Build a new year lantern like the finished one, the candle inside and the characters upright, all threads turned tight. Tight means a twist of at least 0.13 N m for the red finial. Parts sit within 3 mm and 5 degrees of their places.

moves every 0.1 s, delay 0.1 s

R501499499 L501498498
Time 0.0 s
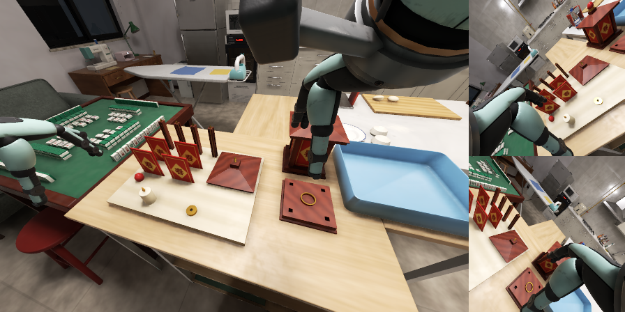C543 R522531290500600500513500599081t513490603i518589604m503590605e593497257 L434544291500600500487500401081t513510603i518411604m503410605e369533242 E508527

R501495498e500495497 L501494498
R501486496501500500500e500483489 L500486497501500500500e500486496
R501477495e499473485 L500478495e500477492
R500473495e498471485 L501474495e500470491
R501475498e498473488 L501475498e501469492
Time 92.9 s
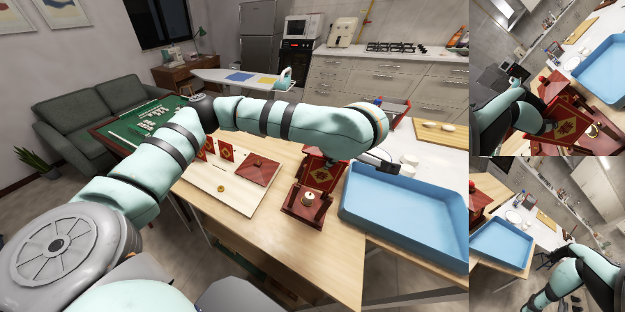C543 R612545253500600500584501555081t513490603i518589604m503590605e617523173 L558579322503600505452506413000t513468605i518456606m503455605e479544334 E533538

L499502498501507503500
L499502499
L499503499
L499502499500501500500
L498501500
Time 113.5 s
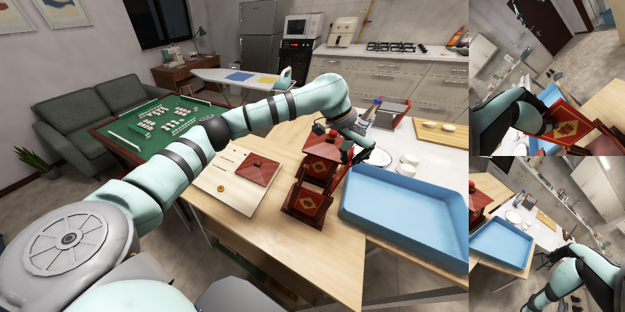C544 R612545253500600500584501555081t513490603i518589604m503590605e616523173 L575581325505600496412506547001t513469605i518457606m504454606e483557332 E533538

hold
L499499500500498498500
L499500499500497497500
L499499499
hold
hold
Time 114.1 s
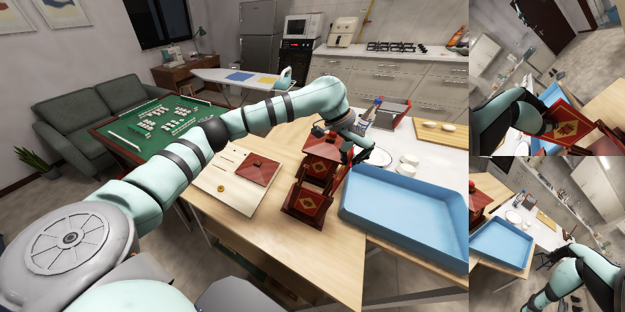C544 R612545253500600500584501555081t513490603i518589604m503590605e617523172 L575582325508600496411509545001t513469605i518457606m504454606e482558332 E533538

hold
hold
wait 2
L498500499
L498501499
L498502499
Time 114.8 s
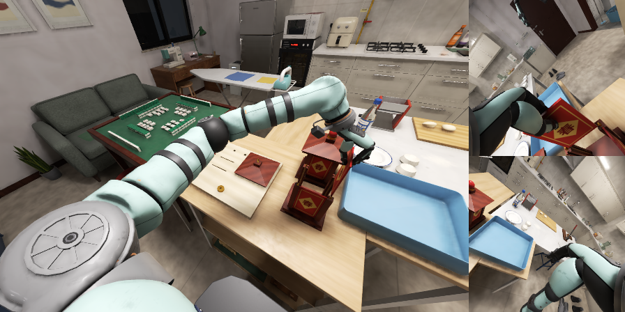C544 R612545253500600500584501555081t513490603i518589604m503590605e616523173 L575582324508600496411509545001t513469605i518457606m504454606e482558332 E533538

L499503500
L499502500
hold
hold
hold
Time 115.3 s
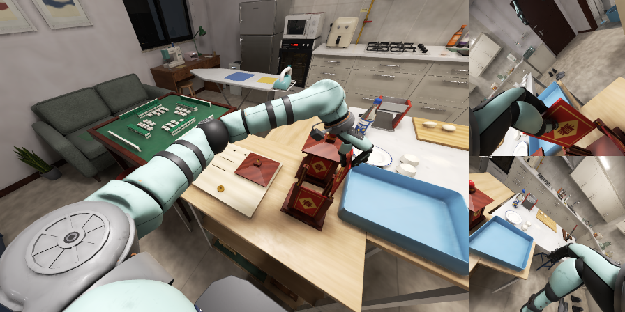C544 R612545253500600500584501555081t513490603i518589604m503590605e616523173 L575584324508600496411509545001t513469605i518457606m504454606e481559332 E533538

L498504499
L498511499
L498514499500500501500
L498515500
L498516500
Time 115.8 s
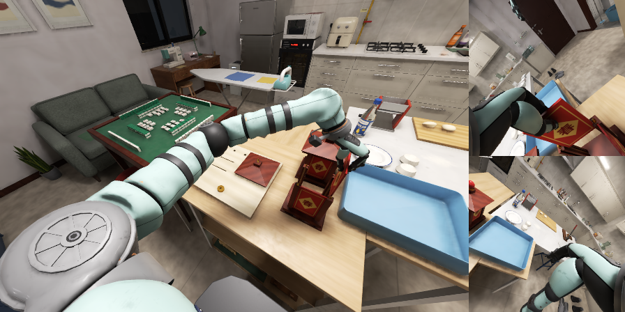C544 R612545253500600500584501555081t513490603i518589604m503590605e616523173 L575589324507600496411508545001t513469605i518457606m504454606e481561332 E533538

L498516499
L498516499
L499515500
L499516500
L498516499
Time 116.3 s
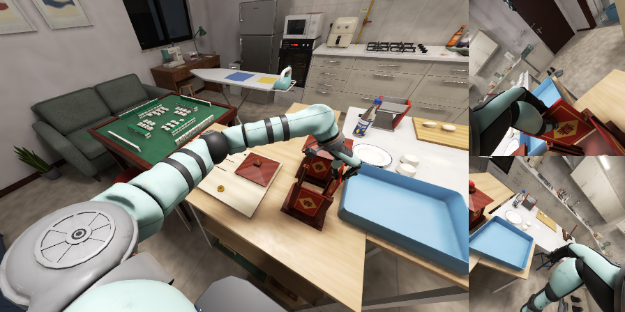C544 R612545253500600500584501555081t513490603i518589604m503590605e616523173 L575599324507600496411508545001t513469605i518457606m504454606e481567331 E533538

L498513499
L498510500
L498505500
hold
hold
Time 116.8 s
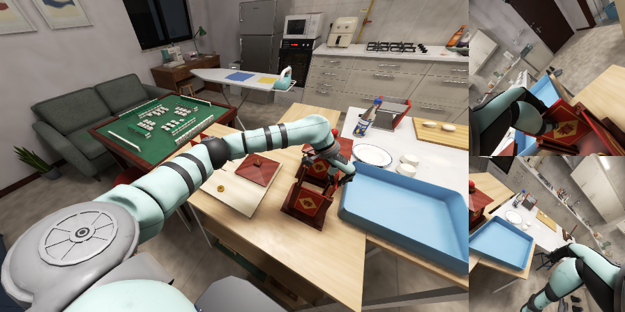C544 R612545253500600500584501555081t513490603i518589604m503590605e616523173 L575605324507600496411508545001t513469605i518457606m504454606e480571330 E533538

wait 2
L499504500
L500509500
L500512499
L499513499
L498513500
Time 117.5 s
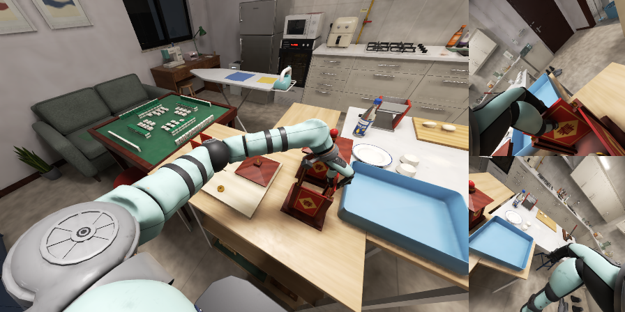C544 R612545253500600500584501555081t513490603i518589604m503590605e616523173 L575609324507600496411508545001t513469605i518457606m504454606e481574329 E533538

L498513500
L499512499
L499510499
hold
hold
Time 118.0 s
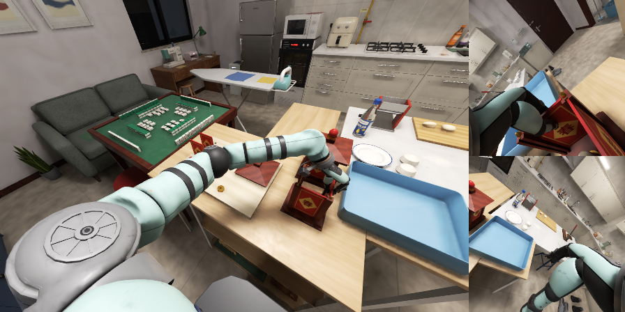C544 R612545253500600500584501555081t513490603i518589604m503590605e616523173 L575617324507600496411508545001t513469605i518457606m504454606e481578327 E533538

L498499500
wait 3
Lt500496499i500503499
Lt500501500i500499500m500501500
Lm500499500
L499497499t500502500i500498500m500498500
L498491499500499500500t500502500i500498500m500497500
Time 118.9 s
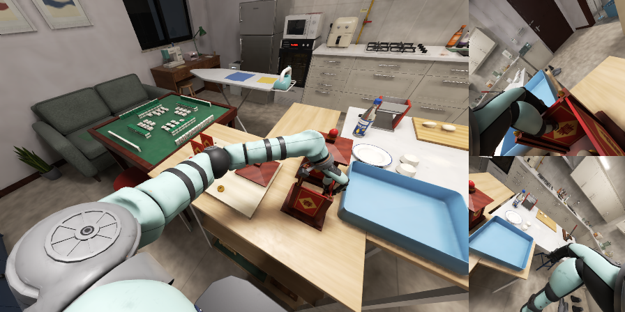C544 R612545253500600500584501555081t513490603i518589604m503590605e617523173 L575617325507600496411508545003t513471605i518456606m504454606e481578327 E533538

L497483501500498500500t500503500i500497500m500496500
L490476505501494500500t500507500i500489500m500492500
L482471509500491500500t500512500i500485500m500488500
L470472516500488500500t500509499i500486499m500489499e468483515
L461477522500486500500t500505499e459484515
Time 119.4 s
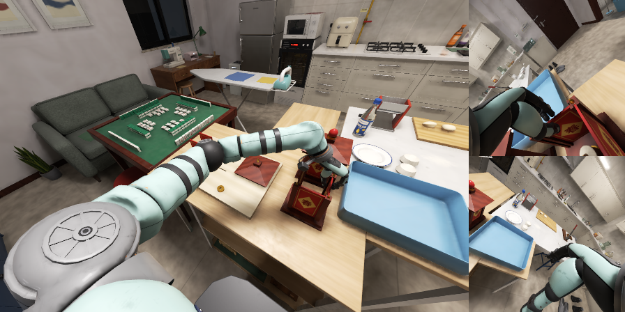C544 R612545253500600500583501555081t513490603i518589604m503590605e616523173 L571608327507600497407507537018t513477605i518447606m504446606e475573331 E533538

L456483525499486500500i500497500
L455489526499486500500m500499500
L454492527500486500500
L454494527500485501500
L454497526500485501500
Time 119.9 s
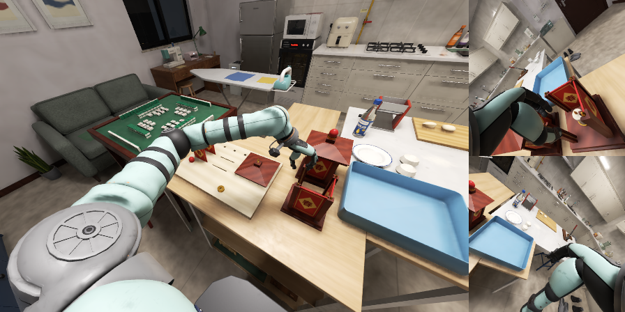C544 R612545253500600500583501555081t513490603i518589604m503590605e617523172 L548600341508600500401508510030t513482604i518439606m504439605e450567337 E533538

L454498526500486500500
L454499526500486500500
L454500527500486501500
L454501527500486501500
L455502526499485501500
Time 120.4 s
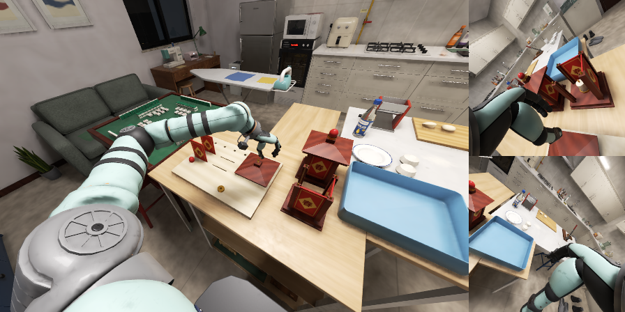C544 R612545253500600500583501555081t513490603i518589604m503590605e617523173 L523599356507600502402508482030t513482604i518439606m504439605e427562333 E533538

L455502526500485500500
L455502526500486500500
L455501526500486501500
L454502526500485501500
L455503526500485501500
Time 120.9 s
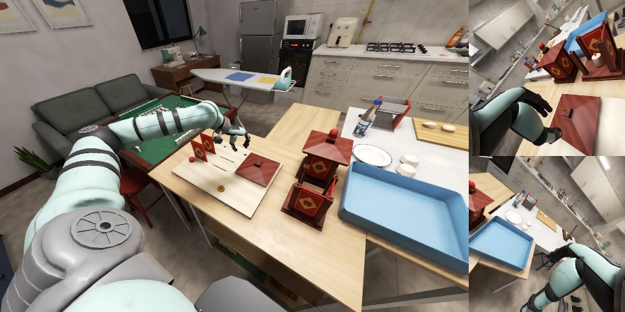C544 R612545253500600500583500555081t513490603i518589604m503590605e617523173 L498601371506600503411507456030t513482604i518439606m504439605e410556326 E533538

L455502526500486500500
L455503526501486500500
L455503525501485501500
L455504526500485501500
L455505526500485500500
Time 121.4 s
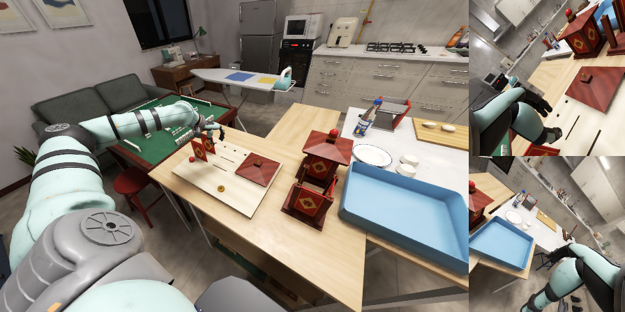C544 R612545253500600500584500555081t513490603i518589604m503590605e617523173 L473603387505600504426507433030t513482604i518439606m504439605e402550319 E533538

L456505525500486501500
L459506523500486501500
L466509519501488500500
L474510515501491500500
L486509508500495501500
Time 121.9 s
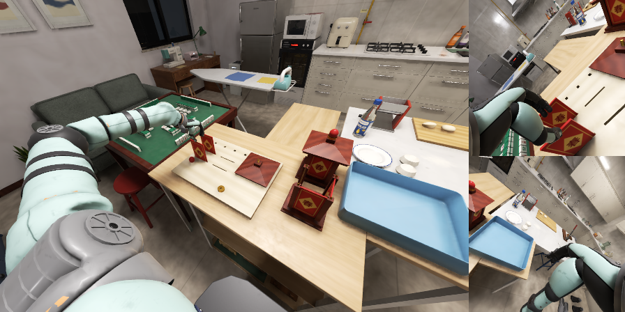C544 R612545253500600500584500555081t513490603i518589604m503590605e617523173 L450608400504600505447507416030t513482604i518439606m504439605e400550317 E533538

L495508501500498501500
hold
hold
L501498499
hold
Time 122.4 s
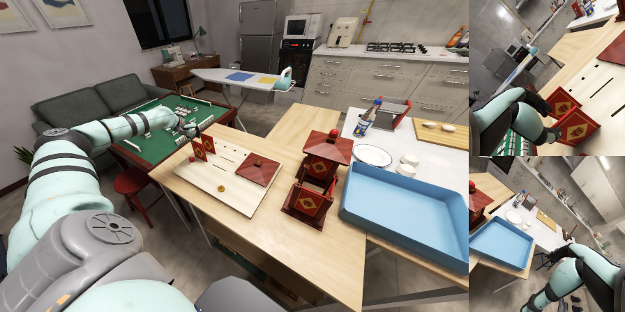C544 R612545253500600500584500555081t513490603i518589604m503590605e617523173 L447612403503600505451506413030t513482604i518439606m504439605e400552318 E533538

L500499499
hold
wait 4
L502498498
hold
hold
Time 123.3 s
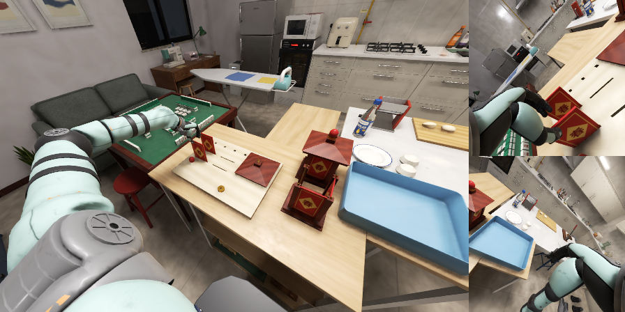C544 R612545253500600500584500555081t513490603i518589604m503590605e617523173 L447612403503600505451506413030t513482604i518439606m504439605e400552318 E533538

hold
L501505498500499500500t500496500i500506500m500505500
L502512498
L502516499t500496500i500506499
L501517499t500496500i500506499m500505500
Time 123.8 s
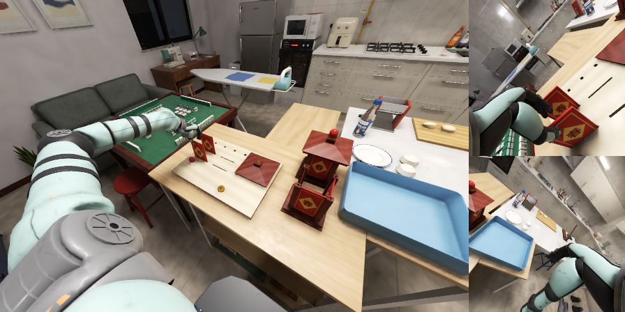C544 R612545253500600500584500555081t513490603i518589604m503590605e617523173 L448615402503600505451506413024t513480604i518443606m504442605e400554318 E533538

L500514499i500506500m500505500
L499508499t500497500i500504500m500505500
L500503498t500497500i500504500m500505500
Lt500497500i500505500m500505500
Lt500496500m500505500
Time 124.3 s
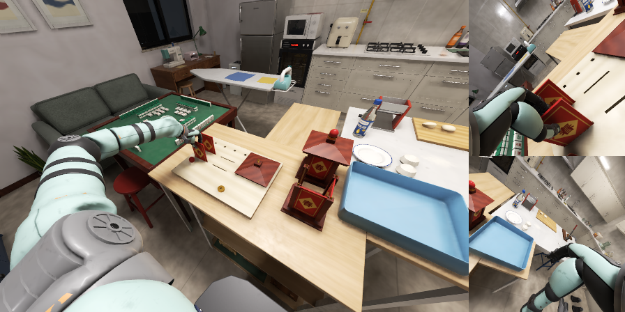C544 R612545253500600500584500555081t513490603i518589604m503590605e617523173 L448622402503600505451506413013t513475604i518450605m504449605e401558318 E533538

Lt500496500i500505500m500505500
Lt500496500i500505500m500505500
Lt500496500m500505500
Lt500496500
Lt500497499i500503499m500501499
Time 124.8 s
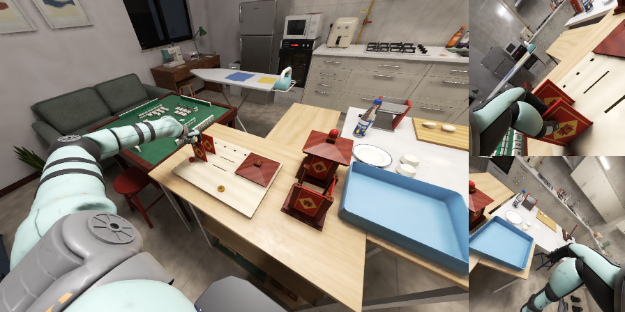C544 R612545253500600500584500555081t513490603i518589604m503590605e617523173 L448622402503600505451506413003t513471604i518456606m504456606e401558319 E533538

L500497499t500493498i499505498m500502498
L500491499t501491497i499506498
L502482498t501492497i499505498
L509475493500505500500t501492498i500506498m500504499
L519472487500510500500
